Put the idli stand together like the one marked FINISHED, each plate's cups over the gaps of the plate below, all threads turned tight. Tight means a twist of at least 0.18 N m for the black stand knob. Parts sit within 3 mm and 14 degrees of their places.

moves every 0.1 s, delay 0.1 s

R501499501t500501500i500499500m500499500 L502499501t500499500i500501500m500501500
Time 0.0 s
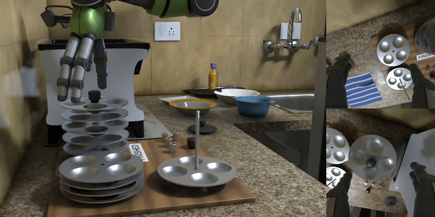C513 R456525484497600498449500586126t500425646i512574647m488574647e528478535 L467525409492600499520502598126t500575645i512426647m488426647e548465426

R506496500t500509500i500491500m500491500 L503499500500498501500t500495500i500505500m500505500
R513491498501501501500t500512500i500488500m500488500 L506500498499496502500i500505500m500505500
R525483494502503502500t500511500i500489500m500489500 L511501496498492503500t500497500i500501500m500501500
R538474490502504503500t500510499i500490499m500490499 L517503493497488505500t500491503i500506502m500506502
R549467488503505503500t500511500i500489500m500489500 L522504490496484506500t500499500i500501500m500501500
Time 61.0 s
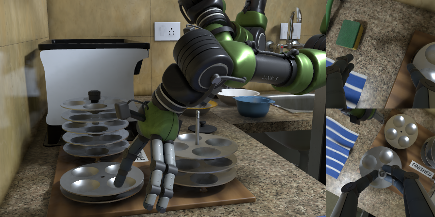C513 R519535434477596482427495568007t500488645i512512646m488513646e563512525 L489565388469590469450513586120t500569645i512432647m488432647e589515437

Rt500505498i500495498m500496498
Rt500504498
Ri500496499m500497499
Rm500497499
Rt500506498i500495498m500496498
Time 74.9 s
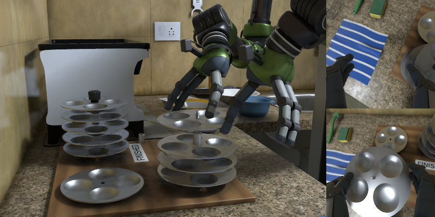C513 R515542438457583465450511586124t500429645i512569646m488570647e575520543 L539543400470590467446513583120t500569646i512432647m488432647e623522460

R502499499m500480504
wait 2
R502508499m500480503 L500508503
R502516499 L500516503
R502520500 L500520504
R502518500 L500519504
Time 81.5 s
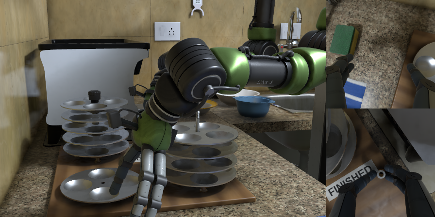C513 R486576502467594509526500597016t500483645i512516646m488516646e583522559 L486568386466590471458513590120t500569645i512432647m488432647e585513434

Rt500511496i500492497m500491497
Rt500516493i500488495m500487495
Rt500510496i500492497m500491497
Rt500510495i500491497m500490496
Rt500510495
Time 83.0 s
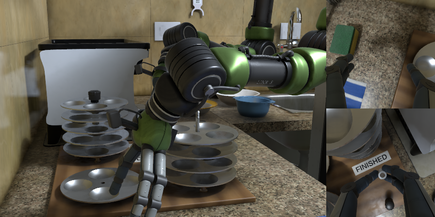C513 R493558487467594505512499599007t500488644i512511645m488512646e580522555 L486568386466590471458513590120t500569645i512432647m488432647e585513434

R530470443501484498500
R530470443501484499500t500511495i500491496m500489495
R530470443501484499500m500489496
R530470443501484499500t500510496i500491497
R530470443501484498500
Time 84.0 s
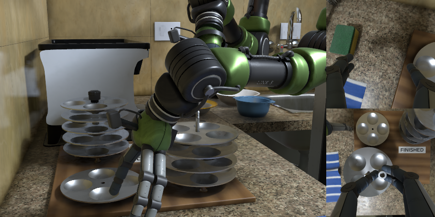C513 R516535441470595496470495595006t500488644i512511646m488512646e568515529 L486568386466590471458513590120t500569645i512432647m488432647e585513434

R509504486
R505506494t500508497
hold
hold
hold
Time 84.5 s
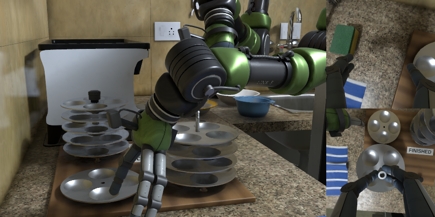C513 R519535434471596494463495593006t500488644i512511645m488512646e567513525 L486568386466590471458513590120t500569645i512432647m488432647e585513434

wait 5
R500499502
hold
hold
R500500502501500498500
R499501502503500496500
R499502501503500496500
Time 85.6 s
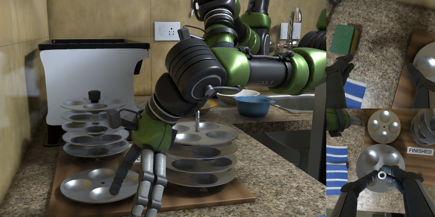C513 R519535434472596494463495593007t500488644i512511645m488512646e567513525 L486568386466590471458513590120t500569645i512432647m488432647e585513434

R500503501
R501504501
R501504502
R501504502
R501503501
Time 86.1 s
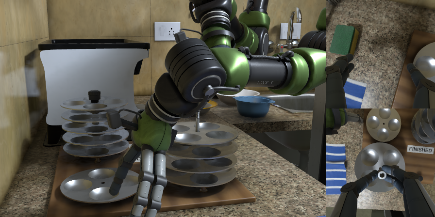C513 R519537434475597497463494593007t500488644i512511645m488512646e566512523 L486568386466590471458513590120t500569645i512432647m488432647e585513434

R501502501
hold
hold
hold
R501505502
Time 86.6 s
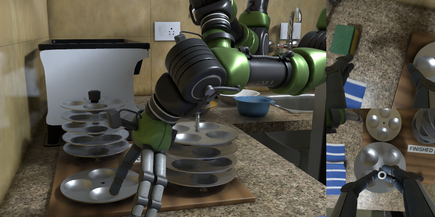C513 R519538434475597497463494593007t500488644i512511645m488512646e566512524 L486568386466590471458513590120t500569645i512432647m488432647e585513434

R501512501
R501520501
R500524501
R500522502
R500518502
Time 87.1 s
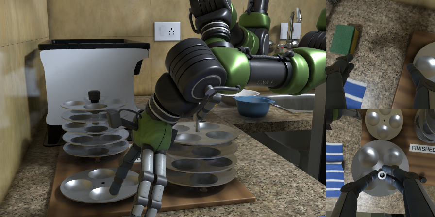C513 R519543434475597497463494593006t500488644i512511645m488512646e567512525 L486568386466590471458513590120t500569645i512432647m488432647e585513434

R501511502
hold
hold
hold
hold
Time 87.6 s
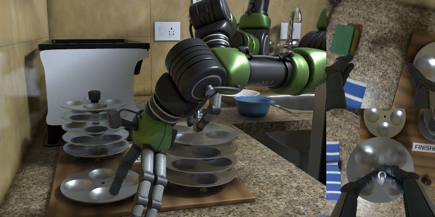C513 R519548434475597497463494593007t500488644i512511645m488512646e567513526 L486568386466590471458513590120t500569645i512432647m488432647e585513434

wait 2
Rt500505498i500496498m500496498
R500498501t500501500i500499500m500499500
R500497501t500499500i500502500m500501500
R500496501t500497500i500503500m500503500
R500489501t500496500i500504500m500504500
R498483501499500500500t500491500i500509500m500509500
R486478501497500502500t500483501i500517501m500516501
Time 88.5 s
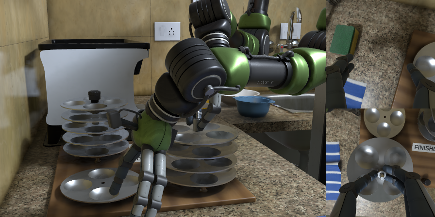C513 R519547434475597497463494593013t500484645i512514646m488515646e567513526 L486568386466590471458513590120t500569645i512432647m488432647e585513434

R473480501495500503500t500477501i500524501m500523501
R458493501493500505500t500474500i500527500m500527500
R448508500492500507500t500472500i500529500m500529500
R443520500491500508500t500472500i500527500m500528500
R441525500491500508500t500480500i500523500m500524499
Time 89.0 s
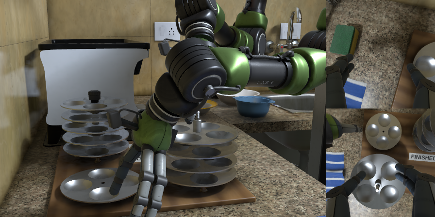C513 R507543434471595490463498593075t500453646i512545647m488545647e563512525 L486568386466590471458513590120t500569645i512432647m488432647e585513434

R440527500491500508500t500485499i500516499m500515499
R440527500490500508500
R440527500490500509500
R441528501490501509500i500501500 L501499501
R446528501491501508500
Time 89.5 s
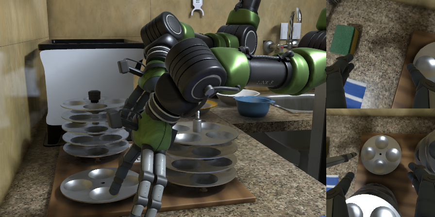C513 R483553432461590479463506593122t500430645i512569646m488569647e555509526 L486568386466590471458513590120t500569645i512432647m488432647e585513434

R453529501492501507500
R467526501
R481523502497500503500
R492515502
hold
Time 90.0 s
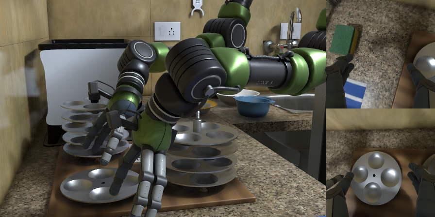C513 R466564432454584471463511592123t500430645i512569646m488569647e547505523 L486568386466590471458513590120t500569645i512432647m488432647e585513434

hold
R501501501
R501500501
hold
hold
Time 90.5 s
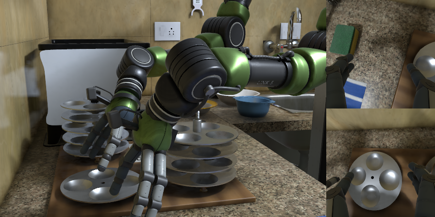C513 R465567432454584471462511592123t500430645i512569646m488569647e546504523 L486568386466590471458513590120t500569645i512432647m488432647e585514434

hold
hold
hold
R502499501
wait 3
R501502501 L501503501
R501506501 L501507501
R501511502 L501512501
R501514502 L501514501
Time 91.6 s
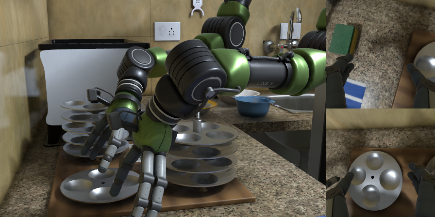C513 R465568432454584471462511592123t500430645i512569646m488569647e546504523 L486569386466590471458513590120t500569645i512432647m488432647e585513434

R501514501 L501515502
R502512499 L500513503
R503509497 L499509505
R503505496 L498505507
R503503495 L498502508
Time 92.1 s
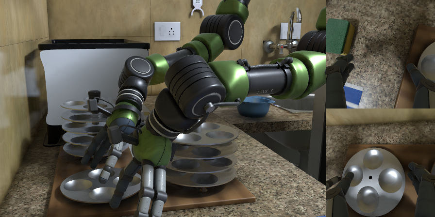C513 R465573431454584471462511592123t500430645i512569646m488569647e545502521 L486575387466590471458513590120t500569645i512432647m488432647e585513434

R503501495 L499501507
R503499496 L499500506
R503498498 L499499505
R502498499
R502496500m500498501 L500497503t500502500
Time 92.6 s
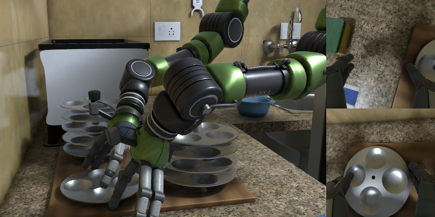C513 R466574429454584471462511592124t500430645i512569646m488571646e544501519 L485575389466590471458513590119t500568646i512432647m488432647e585514435

R501489500 L501490503
R501479501m500496502 L501480502
R501466501m500494502 L501466502t500503499
R501454502 L501454502t500504499
R502447502m500493502 L501446502t500504498
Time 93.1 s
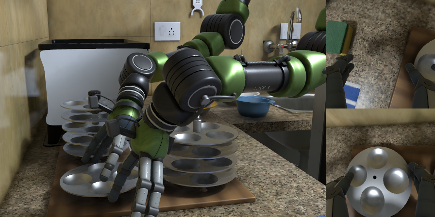C513 R466569429454584471462511592125t500430645i512569646m488573646e546502521 L485571389466590471458513590118t500567646i512432647m488432647e585514435

R502442502m500492502 L501442502t500505498
R505442502 L504441503
R510443502m500492502 L510442504t500506498
R524448505500499500500m500492503 L526448507501499500500
R540454508500497500500m500491503 L543454511501497500500
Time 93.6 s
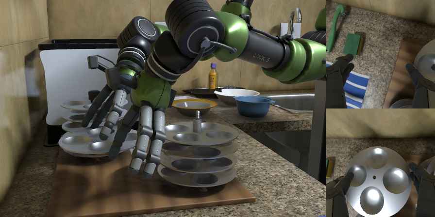C513 R467548429454584471462511592124t500430645i512569646m488572646e548505523 L486549389466589471458513590118t500567646i512432647m488432647e585514435

R554462510500496500500 L558462514500496500500t500507498
R562467512499496500500m500490503 L566468516500496500500
R566477513499496500500 L571477518500496500500t500507497
R568485513500495500500m500489503 L573485519501495499500
R569493513500495500500 L574492519501495499500
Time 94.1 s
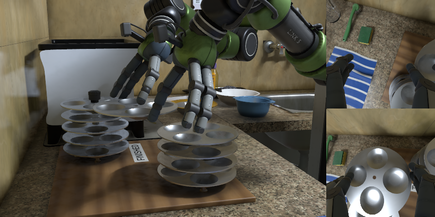C513 R486533433455583468458512590124t500430645i512569646m488572646e559512529 L507534393467589469454513588119t500568646i512432647m488432647e597519441

R568498512500495499500m500488503 L573497518500495499500
R561502511500496499500 L565501517500496500500
R550505509500496499500m500488503 L553505515500497500500t500507498
R534510506m500488503 L535510511t500508498
R519514503m500487503 L520514507
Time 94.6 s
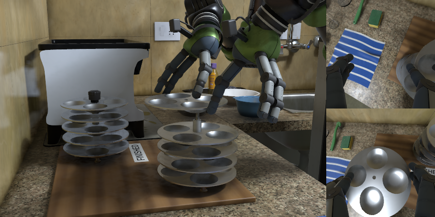C513 R511532437457583466453511587124t500430645i512569646m488571646e572518539 L534533399469589467449513585119t500568646i512432647m488432647e616522454

R509513501 L509512504t500508497
Rm500486504 L503508503t500508497
hold
Lt500509497
Lt500509496
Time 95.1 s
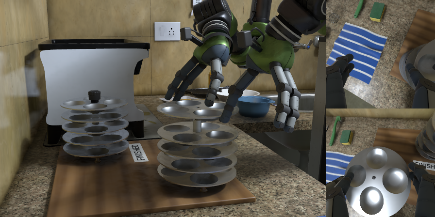C513 R515536438458584466452511587123t500430645i512569646m488571646e574519542 L539538400470590467448513584119t500568646i512432647m488432647e621522458

Rm500486504
hold
Rm500485504
Lt500509497
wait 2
R502501499m500484504 L500501502t500509497
R502503499 L500502502
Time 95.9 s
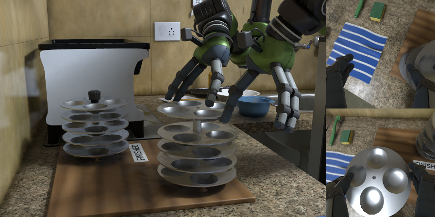C513 R515536438458584466452511587124t500430645i512569646m488571646e574519542 L539538400470590467448514584120t500569646i512432647m488432647e621522458

R502504499 L500503502
R502503499m500483503 L500503502
hold
hold
Lt500509496
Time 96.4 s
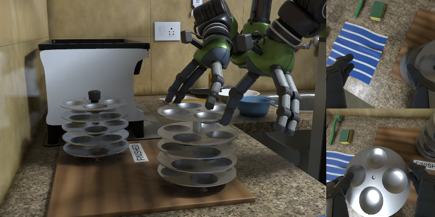C513 R515537438458584466452511587123t500430645i512569646m488570646e575519542 L539539400470590467448514584120t500569646i512432647m488432647e621522458

Rm500484504 L500500503
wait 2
R502503499 L499503503
R502506499 L499506503
R502508499 L499508504t500510497
R502508499 L500508504
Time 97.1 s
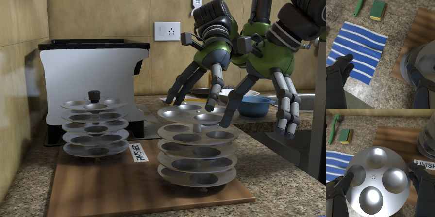C513 R515539438458584466452511587123t500430645i512569646m488570646e575519542 L539540400470590467448514584120t500569645i512432647m488432647e622522459

R502507499499500500500 L500507504
R502506499 L500506503t500510496
hold
R502502499
Rm500483504
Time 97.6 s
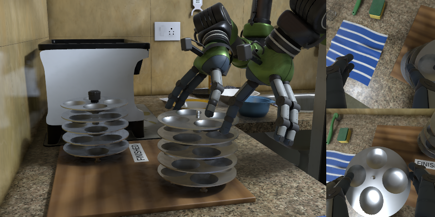C513 R515541438457584466452511587123t500430645i512569646m488570646e575520543 L539543400470590467448514584120t500569646i512432647m488432647e623522460

L500500503
hold
hold
Rm500483505 Lt500511495
Rm500482505
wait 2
R501500501m500482504 L500500502
R500500503
R499500506 L501500500
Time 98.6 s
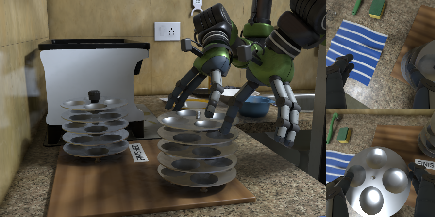C513 R515542438457584466452511587123t500430645i512569646m488570647e575520543 L539543400470590467448514584120t500569645i512432647m488432647e623522460

R498500507 L502500498t500510497
R497499508m500485503 L504499495t500509497
R497498508 L504498494t500507498
R497498507m500491501 L504497495t500504498
Rm500496500 Lt500501499
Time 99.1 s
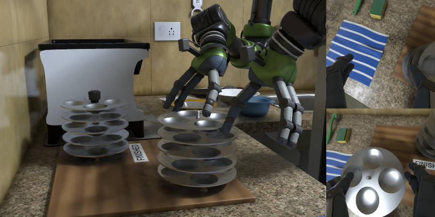C513 R514542441458584465452512587118t500430645i512569646m488560649e576520545 L540543398470590467448513584126t500576643i512432647m488432647e622522459

Rm500500499 Lt500498501
Rm500504499 Lt500493503
Rm500508498 Lt500493503
Rm500511498 Lt500494502
Rm500509498
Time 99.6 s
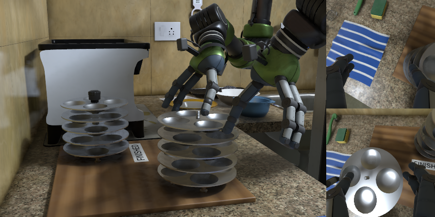C513 R513541442458584465452512587118t500430645i512569646m488560649e576520545 L540543397470590468448513585123t500572645i512432647m488432647e622522459

Rm500506499
Rm500503499
hold
hold
R505490502t500509500i500491500m500492500 L502492499
R511481505t500512500i500488500m500488500 L503486496501499500500
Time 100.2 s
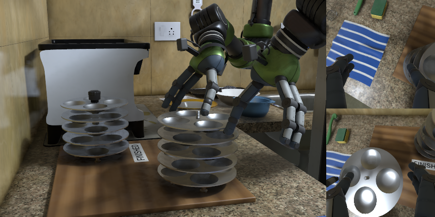C513 R513541442458584465452512587122t500430645i512569646m488569647e576520545 L540543397470590468448513584120t500569645i512432647m488432647e622522459

R523472512501500500500t500512500i500488500m500488500 L503490488505495500500
R532468522503499500500t500512500i500488500m500489500 L503500481508491500500
R530474539507498498500t500512500i500488500m500488500 L502515477511488500500
R520483555512497497500t500512500i500488500m500488500 L501525478512487500500
R511497566517496495500t500512500i500488500m500488500 L500528484509490500500
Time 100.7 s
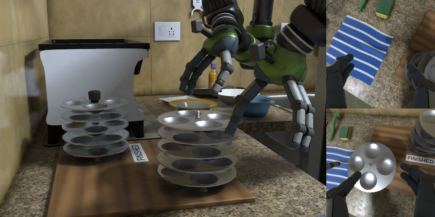C513 R522531449459585468450508586083t500449646i512550647m488550647e579521548 L541543391473592473440506580120t500569645i512432647m488432647e618522455

R504510569519495495500t500511500i500489500m500489500 L500525491505493500500
R502526566518495494500i500494500m500494500 L500516496
R501538561517495495500t500502500m500498500
R501548556516496495500t500507499i500495499m500495499
R501553551514496496500t500516497i500487498m500487498 L501500501
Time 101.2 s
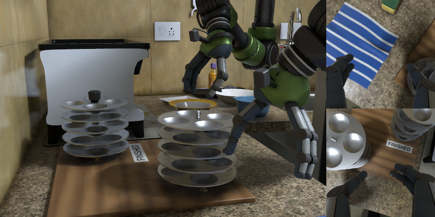C513 R524539475466593486445492583061t500461646i512539647m488539647e583522557 L541551388475594477434501575120t500569645i512432647m488432647e617522453

R500555545513497496500t500504500i500497500m500497500 L501500501
R499554538511497497500t500495501i500503501m500502501
R498545525508498498500i500506501
R497535513
R497521505
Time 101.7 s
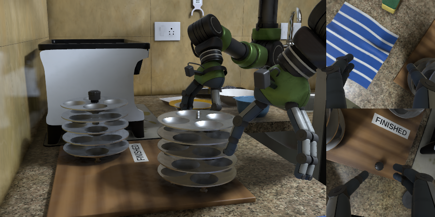C513 R524560491471596499441482579056t500463646i512536647m488536647e589522564 L541551388475594477434501575120t500569645i512432647m488432647e617522454

R498511502501500500500
hold
R500501500
hold
hold
hold
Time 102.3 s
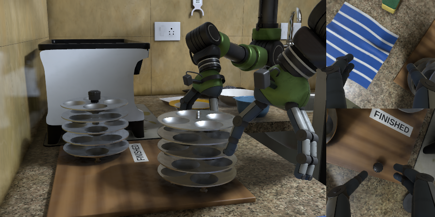C513 R523564491471596501441481578057t500462646i512537647m488536647e590522564 L541551388475594477434501575120t500569645i512432647m488432647e617522454

hold
hold
R500500501
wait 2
R499507499t500505500i500495500m500495500
R499514497
R498521497t500505500i500495500m500495500
R499524497t500505500i500495500m500494500
R499523499t500505500i500495500m500495500
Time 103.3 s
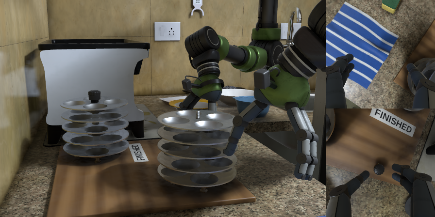C513 R522568490471596501441481578049t500467646i512533647m488532647e589522563 L541551388475594477434501575120t500569645i512432647m488432647e617522454

R500519500t500502500i500499500m500499500
R501514500t500506499i500496500m500495499
R501509501t500502500i500498500m500498500
R501505501t500505499i500496499m500496499
Rt500499500i500499500m500501500
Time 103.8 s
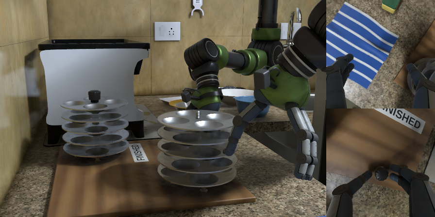C513 R522575490471596501441481578037t500473645i512528647m488527647e589522564 L541551388475594477434501575120t500569645i512432647m488432647e617522454

Rm500501500
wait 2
Rt500504500i500496500m500496500
Rt500508500i500493500m500493500
Rt500504499i500497499m500497499
Rt500502500i500498500m500498500
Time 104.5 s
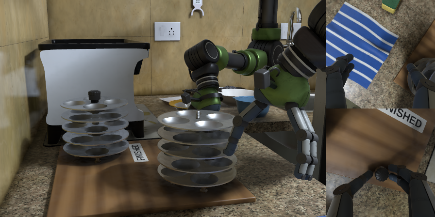C513 R522576490471596501441481578031t500476645i512524647m488524647e589522564 L541551388475594477434501575120t500569645i512432647m488432647e617522454

Rt500504500i500496500m500496500
Rt500503501
Rt500504500i500496500m500496500
Ri500499499m500498499
Rt500509497i500494498m500494498
Rt500514494i500490496m500489496
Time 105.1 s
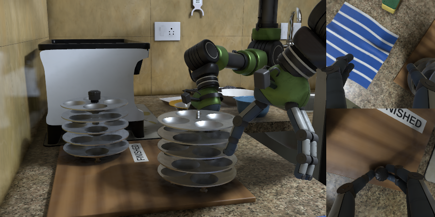C513 R522575490471596501441481578023t500480646i512520647m488520647e589522564 L541551388475594477434501575120t500569645i512432647m488432647e617522454

Rt500515493i500489496m500488496
Rt500515494i500488496m500487496
Rt500514495
hold
hold
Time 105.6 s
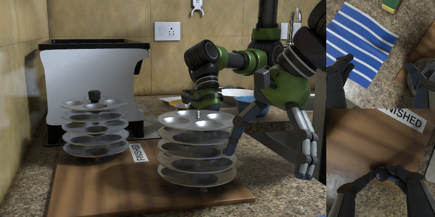C513 R522576490471596501441481578020t500482644i512519646m488520646e589522564 L541551388475594477434501575120t500569645i512432647m488432647e617522454

R501498500 L501497501
R501492500e500492500 L501492501e500492500
R500483500e500483500 L501483501e500483500
R500474501e500475500 L501474501e499475499
R501467501e500472500 L501466501e499472498
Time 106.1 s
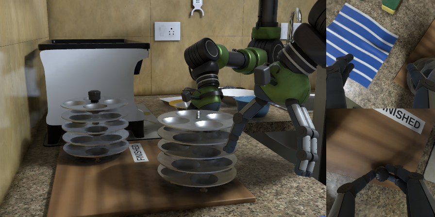C513 R522573489471596501441481578020t500482644i512519646m488519646e589520564 L541549388475594477434501575120t500569645i512432647m488432647e617520454

R501466501e500472500 L501465501e499471498
R501467501e500472500 L501467501e499472498
R501471501e500472500 L501471501e499472499
R500472501e500472500 L500472501e500472499
R500472501e500472500 L500472501e500472500
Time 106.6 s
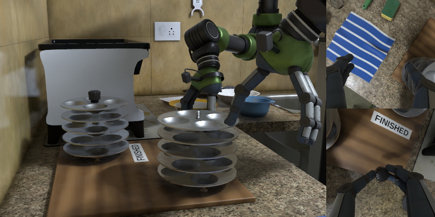C513 R522561490471596501441481578020t500482644i512519646m488519646e589509564 L541536388475594477434501575120t500569645i512432647m488432647e617509453

R501475501e500472500 L501475501e500472500
R501482501e500476500 L501482501e501476501
hold
hold
hold
